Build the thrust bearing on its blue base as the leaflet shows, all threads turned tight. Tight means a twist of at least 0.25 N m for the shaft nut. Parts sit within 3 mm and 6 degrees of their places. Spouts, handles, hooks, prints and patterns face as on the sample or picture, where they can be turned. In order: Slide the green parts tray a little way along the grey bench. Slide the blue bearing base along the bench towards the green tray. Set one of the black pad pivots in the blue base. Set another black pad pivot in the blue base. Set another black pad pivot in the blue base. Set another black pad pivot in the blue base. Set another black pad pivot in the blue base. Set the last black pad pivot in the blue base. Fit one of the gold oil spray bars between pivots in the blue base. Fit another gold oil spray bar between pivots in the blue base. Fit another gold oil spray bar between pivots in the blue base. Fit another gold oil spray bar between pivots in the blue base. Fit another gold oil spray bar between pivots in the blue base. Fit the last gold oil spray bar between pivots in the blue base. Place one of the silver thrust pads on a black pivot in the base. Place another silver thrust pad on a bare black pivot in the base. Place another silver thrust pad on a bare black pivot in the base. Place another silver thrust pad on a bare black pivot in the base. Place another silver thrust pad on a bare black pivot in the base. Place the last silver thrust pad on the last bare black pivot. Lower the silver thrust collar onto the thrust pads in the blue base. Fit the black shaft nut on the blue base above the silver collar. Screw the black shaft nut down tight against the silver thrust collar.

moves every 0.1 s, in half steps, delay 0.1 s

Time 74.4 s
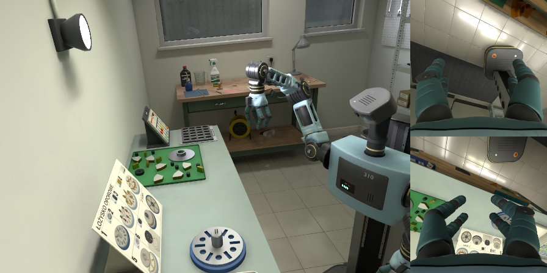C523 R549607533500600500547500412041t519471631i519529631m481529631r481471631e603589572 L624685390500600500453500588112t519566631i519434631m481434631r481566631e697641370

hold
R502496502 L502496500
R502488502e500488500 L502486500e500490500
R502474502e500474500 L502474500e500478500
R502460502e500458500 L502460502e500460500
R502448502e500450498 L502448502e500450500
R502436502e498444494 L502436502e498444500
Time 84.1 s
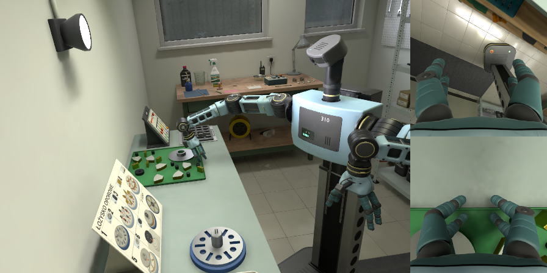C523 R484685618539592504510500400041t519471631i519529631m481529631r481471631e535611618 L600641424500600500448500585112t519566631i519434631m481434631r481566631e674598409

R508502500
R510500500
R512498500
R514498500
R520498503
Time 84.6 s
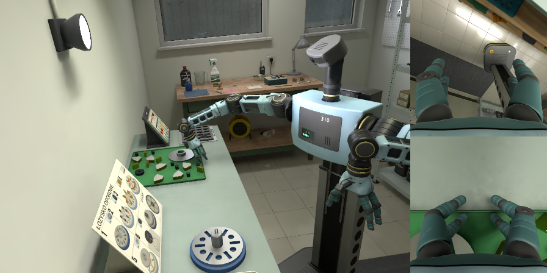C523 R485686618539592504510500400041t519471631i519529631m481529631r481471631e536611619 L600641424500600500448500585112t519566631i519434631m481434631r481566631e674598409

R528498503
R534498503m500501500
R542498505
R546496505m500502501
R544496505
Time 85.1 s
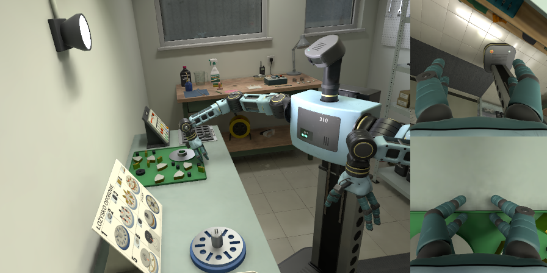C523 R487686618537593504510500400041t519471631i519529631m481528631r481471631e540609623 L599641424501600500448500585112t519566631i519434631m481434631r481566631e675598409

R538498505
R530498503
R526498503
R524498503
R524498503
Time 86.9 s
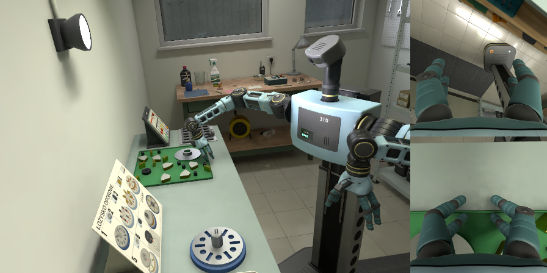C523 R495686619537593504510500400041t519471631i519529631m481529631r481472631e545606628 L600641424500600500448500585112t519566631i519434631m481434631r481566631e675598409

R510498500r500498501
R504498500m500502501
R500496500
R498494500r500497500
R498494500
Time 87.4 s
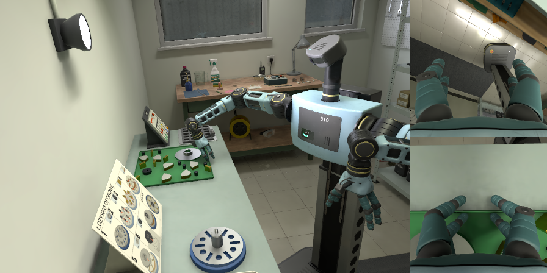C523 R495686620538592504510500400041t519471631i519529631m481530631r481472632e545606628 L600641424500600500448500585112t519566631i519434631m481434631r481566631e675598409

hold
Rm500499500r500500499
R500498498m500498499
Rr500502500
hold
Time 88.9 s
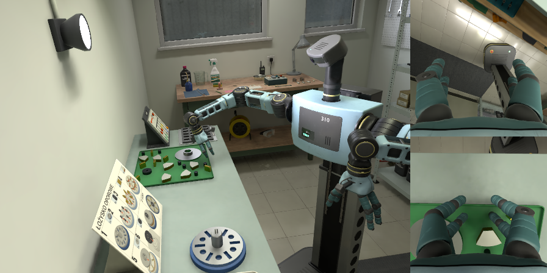C523 R494674607534594505513501401041t519471631i519529631m481529631r481471631e546604629 L600641424500600500448500585112t519566631i519434631m481434631r481566631e674598409

R507482366498492512500
R507484366496492514500
R507484366496492514500
R507484368494492516500
R507484368494492516500
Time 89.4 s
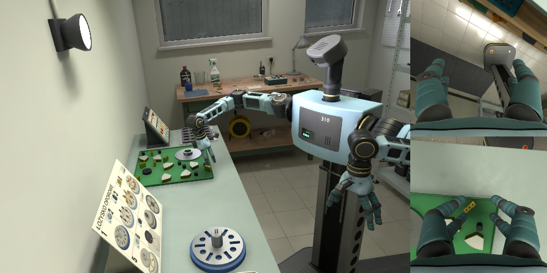C523 R495670578524597506519501402041t519471631i519529631m481529631r481471631e541606625 L600641424500600500448500585112t519566631i519434631m481434631r481566631e674598409

R507484368494492516500e453512451
R507484368496490516500e451510445
R507484368496490516500
R507484368494490516500
R507484368494490516500
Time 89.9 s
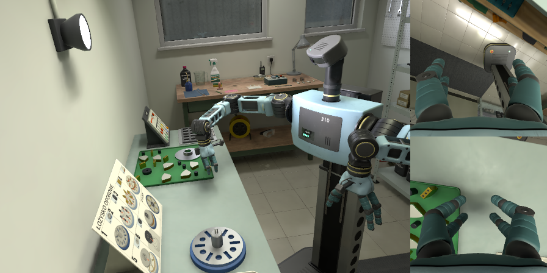C523 R496667549512599504526501403041t519471631i519529631m481529631r481471631e531609614 L600641424500600500448500585112t519566631i519434631m481434631r481566631e674598409

R507484370494490518500
R507484370494490518500
R507484370494490518500
R507484370492490516500
R507484370492490516500
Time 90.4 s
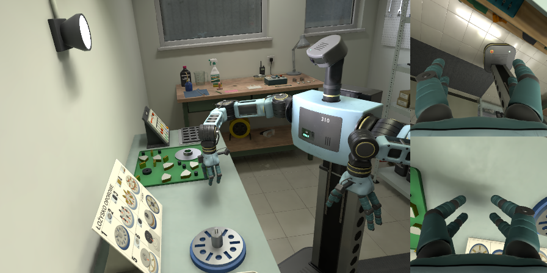C523 R497664520499600501533501406041t519471631i519529631m481529631r481471631e521612595 L600641424500600500448500585112t519566631i519434631m481434631r481566631e674598409

R507484370492492516500e481492393
R505484370492492518500e489494394
R505486370492492518500e495490388
R505486372492490516500
R507486372492490514500
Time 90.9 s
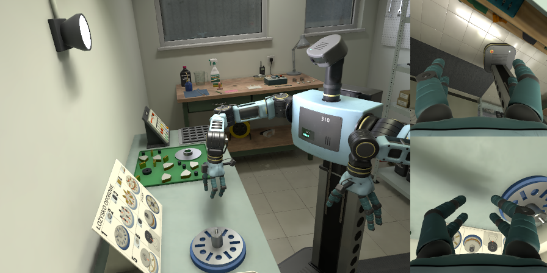C523 R498661491488599495539500408041t519471631i519529631m481529631r481471631e518611572 L600641424500600500448500585112t519566631i519434631m481434631r481566631e674598409

R505484372492490514500
R505484370492492514500
R503484372492492514500
R505490382494494514500
R505496398494494512500
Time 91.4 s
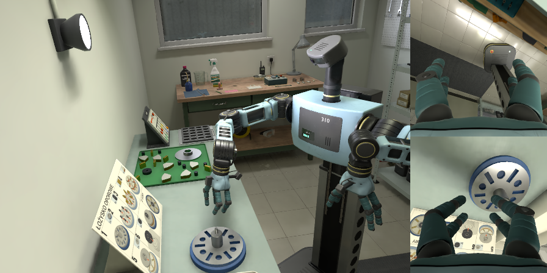C523 R499658463479597490545500411041t519471631i519529631m481529631r481471631e522609546 L600641424500600500448500585112t519566631i519434631m481434631r481566631e674598409

R502504420494496510500
R500512440494496508500
R499520464
R498524484
R498522498
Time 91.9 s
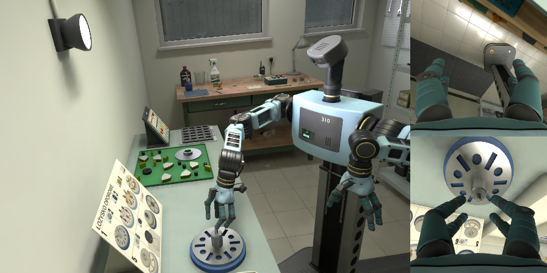C523 R499660447474596487547500412041t519471631i519529631m481529631r481471631e532608529 L601641424500600500448500585112t519566631i519434631m481434631r481566631e674598409

R498516502
R500510504
hold
R502502504
hold
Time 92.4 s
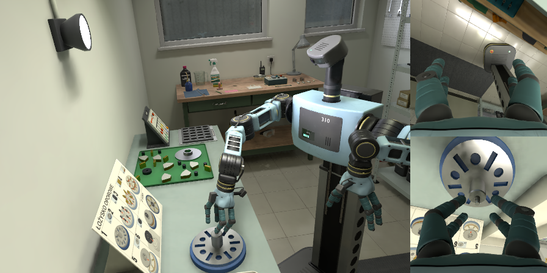C523 R499663446474596486547500412041t519471631i519529631m481529631r481471631e533609528 L601641424500600500448500585112t519566631i519434631m481434631r481566631e674598409

hold
hold
hold
hold
R500498508
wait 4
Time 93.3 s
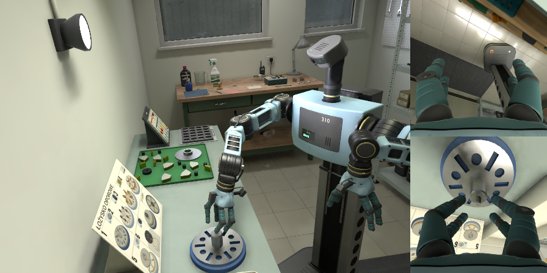C523 R499663447474596486547500412041t519471631i519529631m481529631r481471631e533610529 L600641424500600500448500585112t519566631i519434631m481434631r481566631e674598409

R500510504
R496522504
R496542504
R496552504
R500556504
R500550504
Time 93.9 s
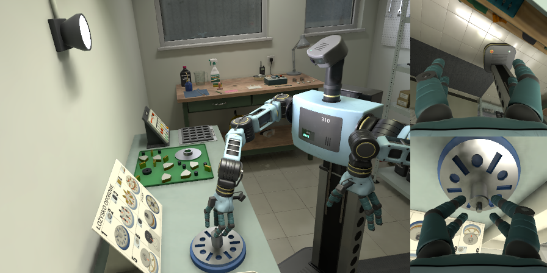C523 R498669447474596486547500412041t519471631i519529631m481529631r481471631e534612529 L600641424500600500448500585112t519566631i519434631m481434631r481566631e674598409

R502536504
R502524504
hold
hold
hold
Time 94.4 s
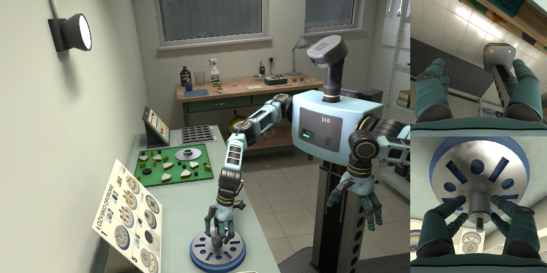C523 R498677447474596486547500412041t519471631i519529631m481529631r481471631e535616528 L600641424500600500448500585112t519566631i519434631m481434631r481566631e674598409

hold
Rt500505500i500495500m500495500r500505500
hold
Rt500505500i500495500r500505500
Rt500505500i500495500m500495500r500506500
Rt500505500i500495500m500495500r500505500
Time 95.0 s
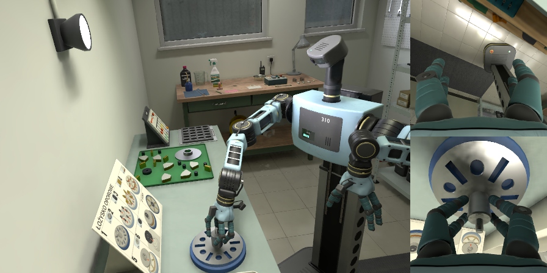C523 R498677447474596486547500412032t519476631i519524631m481524631r481476631e535616528 L600641424500600500448500585112t519566631i519434631m481434631r481566631e674598409

Rt500505500i500495500r500505500
Rt500505500i500495500m500495500r500506500
Rt500505500i500500499m500501500r500506500
Rt500505499i500492498m500493498r500508498
Rt500514494i500477490m500478491r500522490
Rt500522489i500463481m500464481r500533481
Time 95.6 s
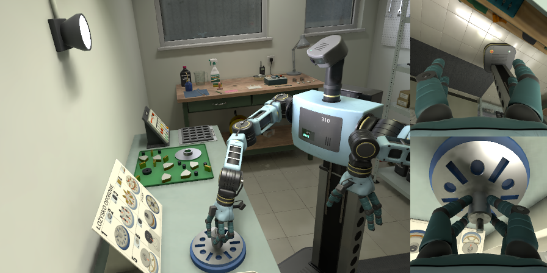C523 R498677447474596486547500412022t519483631i519521631m481521631r481482632e535616528 L600641424500600500448500585112t519566631i519434631m481434631r481566631e674598409

Rt500523488i500462478m500462478r500536478
Rt500522488i500464479
hold
Rm500465479r500535478
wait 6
R500496510
R500496516
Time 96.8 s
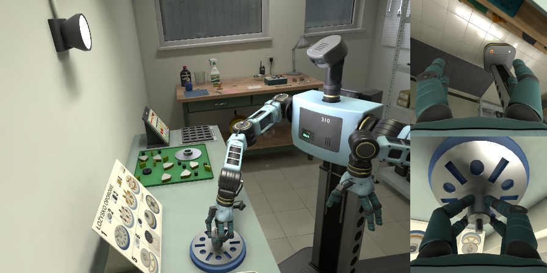C523 R498677447474596486547500412014t520487628i519517630m481518630r481484631e535616528 L600641424500600500448500585112t519566631i519434631m481434631r481566631e674598409

R497496526
R495496538
R493496554
R490496570
R488496584
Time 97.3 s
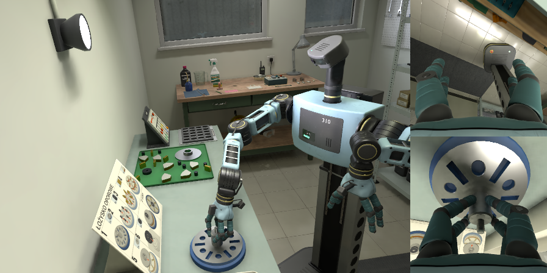C523 R498677450475596485548499412013t520489628i519518630m481520631r481485630e531616533 L601641423500600501448500585112t519566631i519434631m481434631r481566631e675598409

R486496588
R484496588
R484496586
R484496586
R484496588
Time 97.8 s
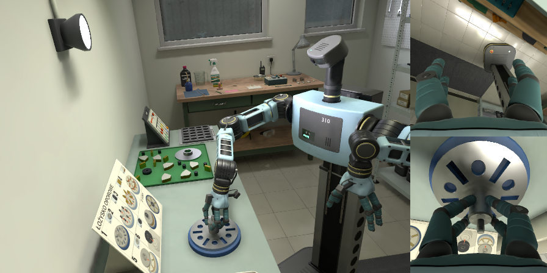C523 R495677466475596485548499412013t521489628i519518630m481520631r481485630e523617549 L600641424500600500448500585112t519566631i519434631m481434631r481566631e674598409

R484496590
R484496590
R486496590
R486496588
R486496588
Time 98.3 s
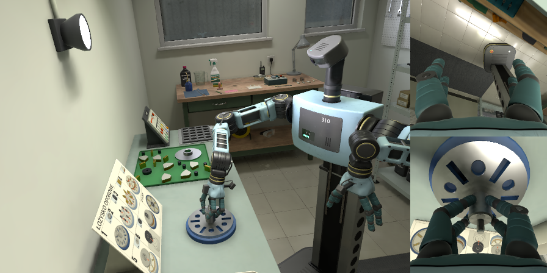C523 R492677482475596485548499412013t521489628i519518630m481520631r481485630e519617565 L600641424500600500448500585112t519566631i519434631m481434631r481566631e674598409

R486496588
R486496590
R486496590
R484496590
R484496588e510486568
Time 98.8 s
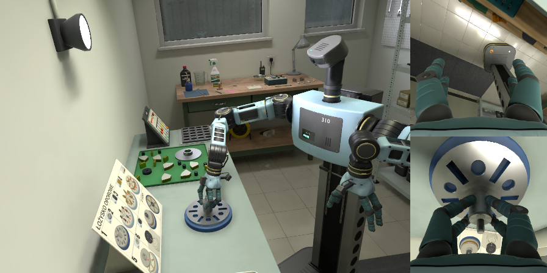C523 R490677498475596485548499412013t521489628i519518630m481520631r481485630e519616580 L600641423500600500448500585112t519566631i519434631m481434631r481566631e674598409

R484496588e512484566
R486496588
R486496590
R486496588
R486496584
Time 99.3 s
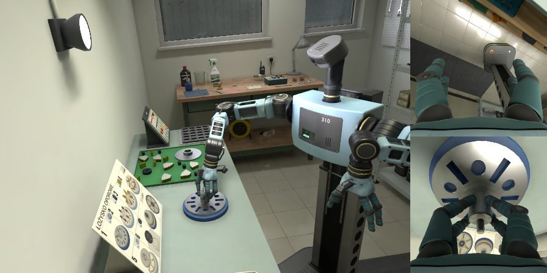C523 R487677514475596485548499412013t521489628i519518630m481520631r481485630e521614594 L600641423500600500448500585112t519566631i519434631m481434631r481566631e674598409

R488496576
R490496566
R491496554
R493496542
R493496534
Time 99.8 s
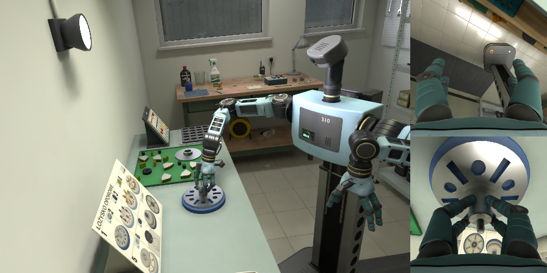C523 R485677525475596485548499412013t521489628i519518630m481520631r481485630e526613605 L600641424500600500448500585112t519566631i519434631m481434631r481566631e674598409

R495496526
hold
hold
hold
hold
R502500504500500500500
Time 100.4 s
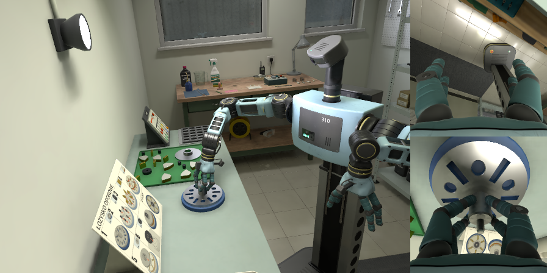C523 R485677527475596485548499412013t521489628i519518630m481520631r481485630e527612607 L600641424500600500448500585112t519566631i519434631m481434631r481566631e674598409

hold
hold
hold
R502500502500500500500
hold
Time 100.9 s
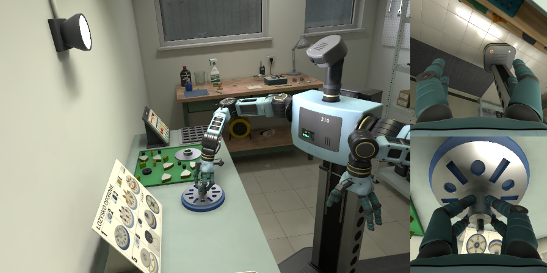C523 R485677527475596486548499412013t521489628i519518630m481519631r481485630e526612606 L600641424500600500448500585112t519566631i519434631m481434631r481566631e674598409

hold
hold
R502498502500500500500
hold
hold
hold
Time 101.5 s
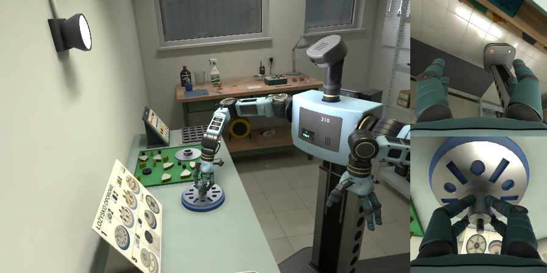C523 R485677527476596486548499412013t521488628i519518630m481519631r481485631e526612606 L600641424500600500448500585112t519566631i519434631m481434631r481566631e674598409

hold
Rt499510496i500479491m500479491r500520490
Rt500501499i500498499m500498499r500502499
Rt500498500i500502500m500502500r500498500
Rt500496500i500504500m500504500r500497500
Rt499490501i500509500m500509500r500490500
Rt499486502i500510500m500510500r500489500
R500500500t498486502i500509500m500508500r500490500
Rt498493502i500503500m500502500r500495500
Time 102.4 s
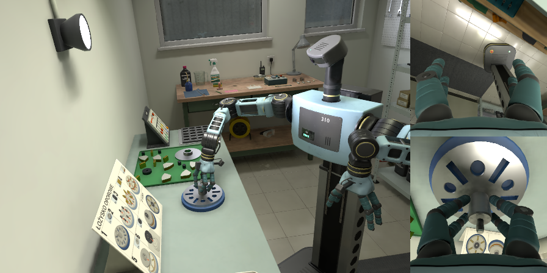C523 R485677527476596486548499412035t520476629i519527631m481528631r481474631e526612606 L600641424500600500448500585112t519566631i519434631m481434631r481566631e674598409

Rt499498501m500499500r500499500
hold
R502494504
R500486510500500504500
R500474512
R500462510
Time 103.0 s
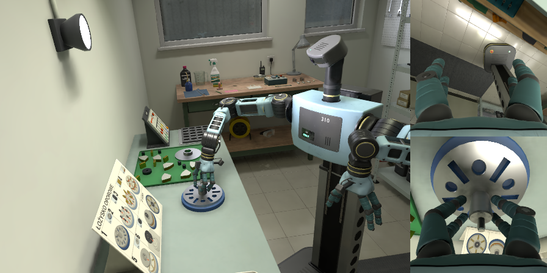C523 R485676528475596486548500412041t519472631i519529631m481529631r481471631e526612606 L600641424500600500448500585112t519566631i519434631m481434631r481566631e674598409

R502448504
R502434502
R506432514
R515448544
R522472571
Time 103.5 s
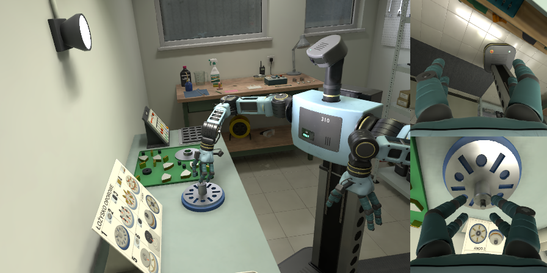C523 R485664530474596486548500412040t519472631i519529631m481529631r481471631e527609608 L600641424500600500448500585112t519566631i519434631m481434631r481566631e674598409

R524492579
R520502567
R515506548
R511504532
R507504520
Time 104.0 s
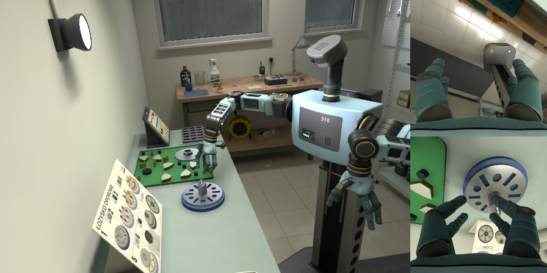C523 R489662544474595485548500412040t519472631i519529631m481529631r481471631e536607620 L600641424500600500448500585112t519566631i519434631m481434631r481566631e674598409

R506502512
R504500506
hold
hold
hold
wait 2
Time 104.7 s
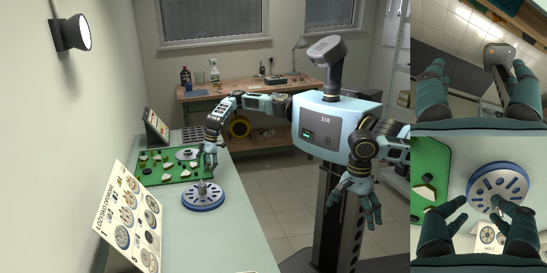C523 R490663546474596486548500412040t519472631i519529631m481529631r481471631e538606622 L600641424500600500448500585112t519566631i519434631m481434631r481566631e674598409

R502500500
R502502498
hold
R502500500
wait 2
B499498501
B496492506
B492484515
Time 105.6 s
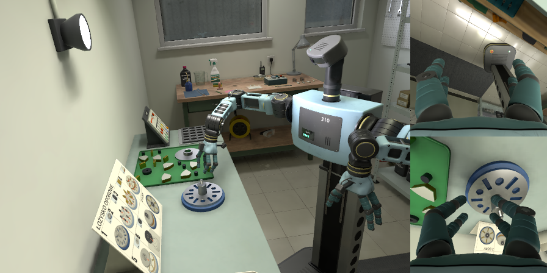C523 R490663546474596486548500412040t519472631i519529631m481529631r481471631e538606622 L600641424500600500448500585112t519566631i519434631m481434631r481566631e674598409

B488474525
B485465533
B481456539
B478449546
B476444551
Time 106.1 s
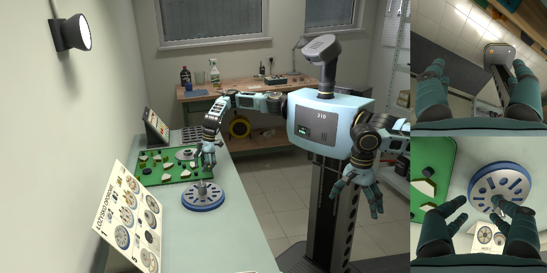C523 R487663548476596484556500417040t519472631i519529631m481529631r481471631e528606629 L608641437500600500440500580112t519566631i519434631m481434631r481566631e683598429

B475439556
B473436558
B473434560
B473434560
B473435559
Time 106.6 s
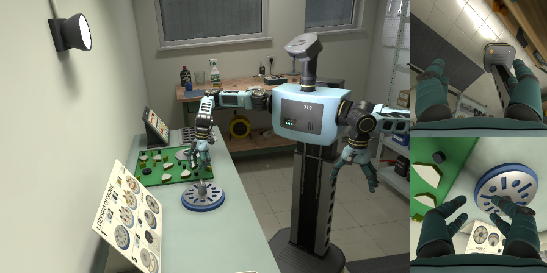C523 R480663552479596479571500430040t519472631i519529631m481529631r481471631e503606639 L621641468500600500425500566112t519566631i519434631m481434631r481566631e696598475

B474438557
B476443553
B478448548
B480455542
B483462535
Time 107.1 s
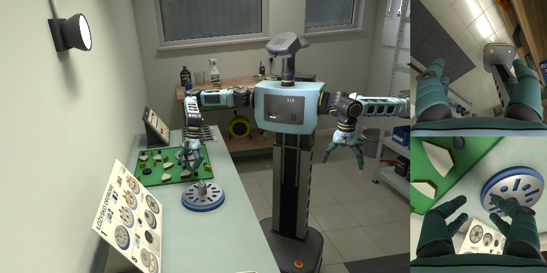C523 R471663555484596475584500445040t519472631i519529631m481529631r481471631e478606645 L626641501500600500414500550112t519566631i519434631m481434631r481566631e699598522

B487471527
B491480518
B495490509
hold
hold
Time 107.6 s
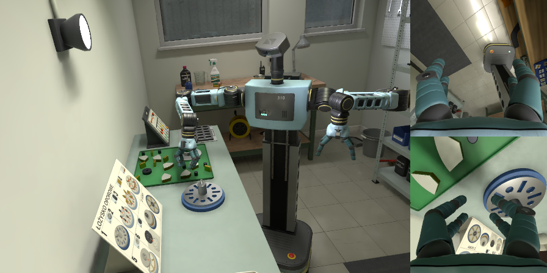C523 R467663556487596474588499453040t519472631i519529631m481529631r481471631e466606646 L626641516500600500409500542112t519566631i519434631m481434631r481566631e697598543

hold
hold
hold
R498500510t500504500i500496500m500495500r500505500
R497502518503500499500
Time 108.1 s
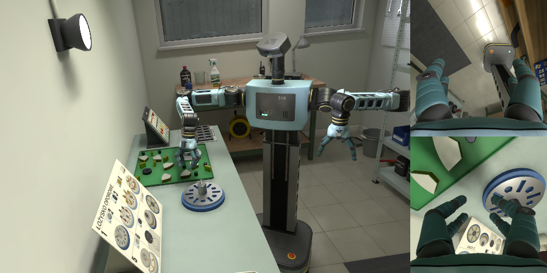C523 R468663556486596474588500453040t519472631i519529631m481529631r481471631e466606646 L627641515500600500409500542112t519566631i519434631m481434631r481566631e697598543

R494504533505500496500r500504500
R490504549509498494500t500502499i500496499m500496499r500504499
R485506567512498494500t500507498i500489497m500489497r500511497
R481508584517498493500t500502500i500497500m500497500r500504500
R475512599521498490500t500505499i500493499m500493498r500508498
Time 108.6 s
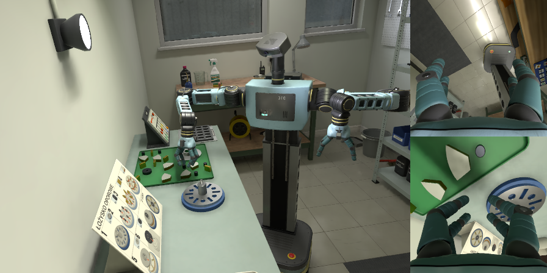C523 R466664563489597478588499453029t519478630i519523630m481522630r481478630e468605652 L627641515500600500409500543112t519566631i519434631m481434631r481566631e697598543

R472512610526496487500t500496502i500505502m500505502r500494502
R471514616529496486500
R471514619530496485500m500506502
R471514619530498485500
R471516619529498486500
